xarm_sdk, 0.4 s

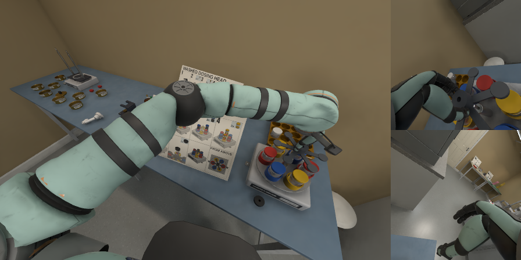R 352 -399 374, 0 0 -100, -70 -71 0, 58, tips 13 4 105, 17 74 106, 4 75 106. L 455 -262 222, 0 0 -100, -64 77 0, 28, tips 13 -18 104, 18 -59 106, 3 -57 105. Base. Head 13 42. Camera 121 17 587, 66 18 -73, 23 -97 -2
right.set_servo_cartesian([351.6, -398.6, 374.0, -179.9, 0.2, -44.7])
right.set_gripper_position(609)
right.move_thumb(13.2, 4.2, 104.7)
right.move_index(17.3, 74.5, 105.7)
right.move_middle(3.6, 74.6, 105.6)
left.set_servo_cartesian([454.7, -262.3, 222.0, 179.8, -0.1, -140.3])
left.set_gripper_position(292)
left.move_thumb(12.6, -17.7, 104.5)
left.move_index(17.8, -59.0, 105.5)
left.move_middle(3.1, -57.0, 104.9)
base.move(0.0, 0.0, 0.0)
head.move(13.5, 41.7)

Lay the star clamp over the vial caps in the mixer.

right.set_servo_cartesian([351.5, -398.0, 374.2, -180.0, 0.2, -44.7])
right.set_gripper_position(610)
right.move_thumb(13.2, 4.0, 104.7)
right.move_middle(3.6, 74.8, 105.6)
left.set_servo_cartesian([457.3, -261.8, 195.1, 180.0, -1.2, -140.7])
left.set_gripper_position(139)
left.move_thumb(14.6, -38.3, 99.3)
left.move_index(17.7, -44.1, 101.5)
left.move_middle(3.4, -51.2, 103.1)
